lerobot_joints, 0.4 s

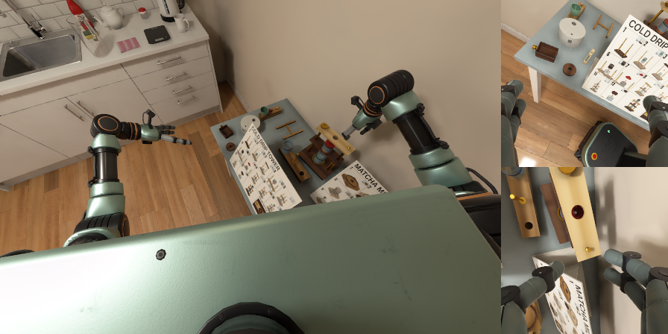R joints 5 53 111 42 -105 88, 440 -475 359, 10 -21 -97, 26 -94 23, 43, tips 0 -31 145, 12 30 147, -12 29 147. L joints 19 21 83 66 -86 46, 573 216 315, 26 -70 -67, -75 -58 31, 126, tips 0 75 145, 12 -74 147, -12 -74 147. Torso joints 931. Base. Camera 113 -11 891, 42 -7 -90, -16 -99 0
{"right_j1.pos": 4.8, "right_j2.pos": 52.8, "right_j3.pos": 111.3, "right_j4.pos": 42.3, "right_j5.pos": -105.2, "right_j6.pos": 87.9, "right_grip.pos": 34, "right_thumb_x.pos": 0.0, "right_thumb_y.pos": -30.9, "right_thumb_z.pos": 145.5, "right_index_x.pos": 11.5, "right_index_y.pos": 29.7, "right_index_z.pos": 146.9, "right_middle_x.pos": -11.5, "right_middle_y.pos": 29.5, "right_middle_z.pos": 146.9, "left_j1.pos": 19.5, "left_j2.pos": 21.5, "left_j3.pos": 82.9, "left_j4.pos": 66.1, "left_j5.pos": -85.7, "left_j6.pos": 46.0, "left_grip.pos": 100, "left_thumb_x.pos": 0.0, "left_thumb_y.pos": 75.1, "left_thumb_z.pos": 145.4, "left_index_x.pos": 11.5, "left_index_y.pos": -74.1, "left_index_z.pos": 146.5, "left_middle_x.pos": -11.5, "left_middle_y.pos": -74.1, "left_middle_z.pos": 146.5, "t1.pos": 930.9, "forward.pos": 0.0, "left.pos": 0.0, "turn_left.pos": 0.0}

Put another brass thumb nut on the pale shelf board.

{"right_j1.pos": 2.1, "right_j2.pos": 56.7, "right_j3.pos": 116.6, "right_j4.pos": 43.7, "right_j5.pos": -105.6, "right_j6.pos": 64.2, "right_grip.pos": 35, "right_thumb_x.pos": 0.0, "right_thumb_y.pos": -30.6, "right_thumb_z.pos": 145.4, "right_index_x.pos": 11.5, "right_index_y.pos": 29.5, "right_index_z.pos": 146.9, "right_middle_x.pos": -11.5, "right_middle_y.pos": 29.6, "right_middle_z.pos": 146.9, "left_j1.pos": 19.4, "left_j2.pos": 21.5, "left_j3.pos": 83.0, "left_j4.pos": 66.0, "left_j5.pos": -85.7, "left_j6.pos": 46.0, "left_grip.pos": 100, "left_thumb_x.pos": 0.0, "left_thumb_y.pos": 75.2, "left_thumb_z.pos": 145.4, "left_index_x.pos": 11.5, "left_index_y.pos": -74.1, "left_index_z.pos": 146.5, "left_middle_x.pos": -11.5, "left_middle_y.pos": -74.1, "left_middle_z.pos": 146.5, "t1.pos": 931.0, "forward.pos": -0.1, "left.pos": 0.1, "turn_left.pos": 0.0}
